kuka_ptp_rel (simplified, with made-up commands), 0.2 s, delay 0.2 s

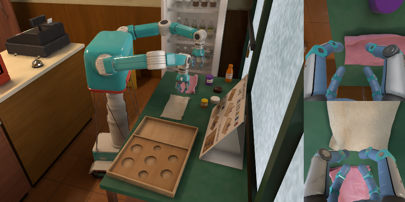R joints 103 45 -99 93 105 -69 -59, 493 -143 56, 1 -1 -100, -54 84 -1, 26, tips 0 -21 122, 20 0 121, 0 19 121, -20 0 121. L joints 101 27 -87 47 -73 88 -17, 604 121 115, -1 0 -100, 55 -83 -1, 55, tips 0 34 124, 34 0 123, 0 -34 123, -34 0 123. Torso joints 350. Base. Camera 423 -1456 841, -8 83 -55, 100 8 -3

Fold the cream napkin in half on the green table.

R: PTP_REL {A1 -1.66, A2 0.38, A3 -0.76, A4 1.28, A5 -2.09, A6 1.59, A7 0.94}
R: GRIP(31.9)
R: SET_thumb({thumb_x 0.0, thumb_y -2.3, thumb_z 1.5})
R: SET_index({index_x 3.8, index_y 0.0, index_z 2.6})
R: SET_middle({middle_x 0.0, middle_y 3.4, middle_z 1.7})
R: SET_ring({ring_x -3.7, ring_y 0.0, ring_z 2.4})
L: PTP_REL {A1 0.01, A2 0.03, A3 0.00, A4 0.06, A5 0.00, A6 -0.01, A7 0.03}
L: GRIP(55.2)
